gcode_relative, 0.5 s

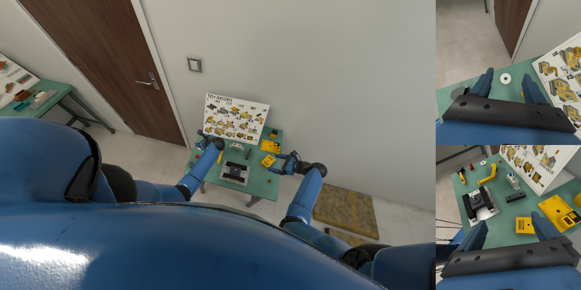R 502 -208 140, 27 72 -64, 94 -35 0, 94. L 533 257 124, 35 62 -70, 87 -50 0, 62. Base. Camera 90 17 933, 48 13 -87, 27 -96 0

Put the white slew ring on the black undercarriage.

T2 G91 G1 X-1.9 Y-8.8 Z-22.2
M100 (base) 0.7 0.0 0.0
